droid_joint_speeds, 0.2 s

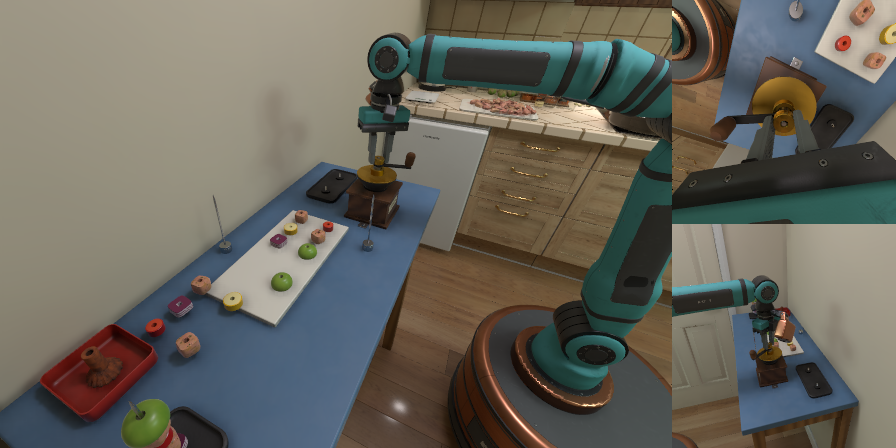R joints 0 4 86 0 90 59, 700 0 166, 0 0 -100, 86 52 0, 27. Camera 572 711 475, 25 -77 -59, -94 -33 3

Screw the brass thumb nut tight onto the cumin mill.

[0.01, 0.00, 0.01, 0.04, -0.01, 2.08, 1.00]
